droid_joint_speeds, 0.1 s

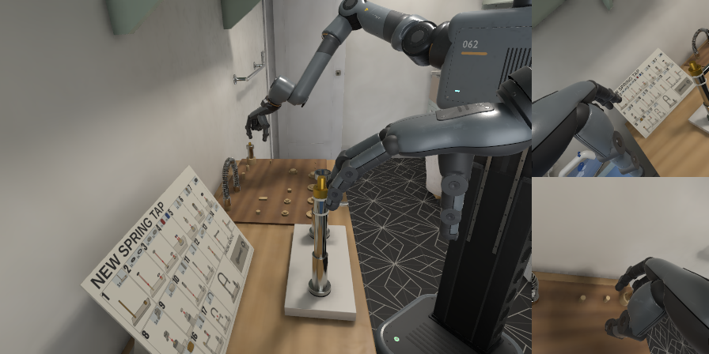R joints 28 116 -77 109 44 -41 120, 394 -667 187, 5 -1 -100, 27 -96 2, 31, tips 16 14 123, 27 79 125, 6 44 74, -13 40 67. L joints 58 50 -28 77 91 -67 -29, 717 188 387, 15 -21 -97, -55 79 -26, 96, tips 17 13 122, 29 -106 123, 6 -107 125, -18 -107 121. Torso joints 777. Base. Camera 983 374 570, -46 -78 -42, -85 53 -6

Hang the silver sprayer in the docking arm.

[-0.08, -0.32, -0.05, -0.69, 0.35, -0.08, -0.03, 0.68, 0.000, 0.000, 0.000, 0.000, 0.000, 0.000, 0.000, 0.000, 0.000, 0.000, 0.000, 0.000, 0.00, 0.00, 0.00, 0.01, 0.00, 0.00, 0.00, 0.00, 0.000, 0.000, 0.000, 0.000, 0.000, 0.000, 0.000, 0.000, 0.000, 0.000, 0.000, 0.000, 0.000, 0.000, 0.000, 0.00]
